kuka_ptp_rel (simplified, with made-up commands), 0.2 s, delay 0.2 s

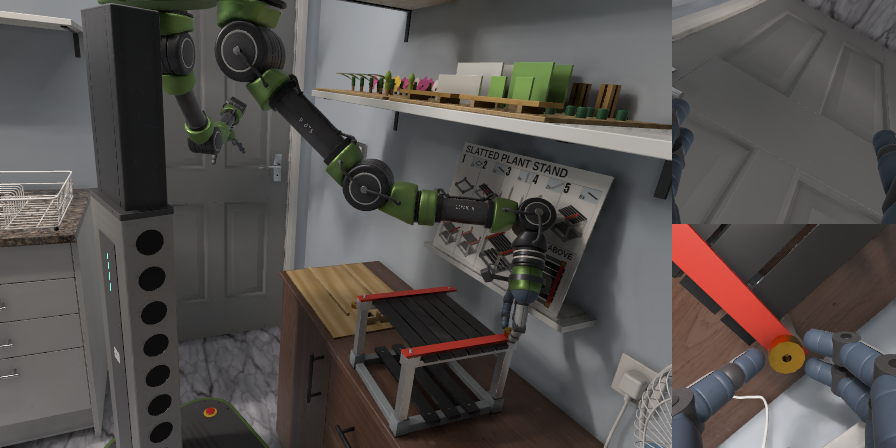R joints 57 43 49 -35 -92 -90, 382 -774 1010, 7 4 -100, 85 53 8, 28, tips 0 -22 145, 12 22 146, -12 22 146. L joints 41 36 76 -30 -114 -46, 531 685 1111, 33 34 -88, -94 6 -33, 126, tips 0 75 145, 12 -74 147, -12 -74 147. Torso joints 771. Base. Camera -440 -1066 1471, 66 68 -32, 73 -67 8

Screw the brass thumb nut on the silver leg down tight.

R: PTP_REL {A1 0.60, A2 -3.78, A3 6.63, A4 4.75, A5 9.51, A6 -20.41}
R: GRIP(30.6)
R: SET_index({index_x 0.0, index_y 0.6, index_z 1.0})
